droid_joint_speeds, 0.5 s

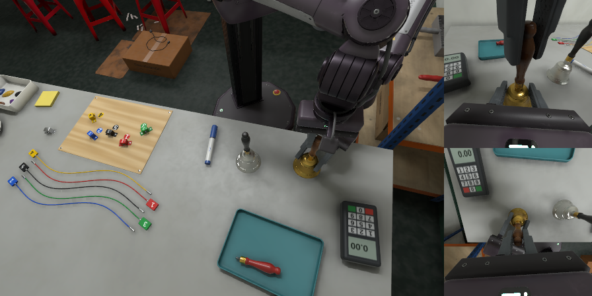R joints 111 -10 -131 36 -81 47 162, 630 -44 134, 0 0 -100, -49 -87 0, 20. L joints 93 29 -124 86 6 5 -87, 633 -49 44, 44 -78 -45, -87 -49 1, 46. Torso joints 617. Camera 837 -256 618, -49 0 -87, 27 95 -15

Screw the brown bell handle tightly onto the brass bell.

[0.00, -0.01, -0.01, -0.01, 0.00, 0.01, 0.00, 0.61, 0.00, 0.00, 0.00, 0.00, 0.00, 0.00, 0.00, 0.65, 0.000]
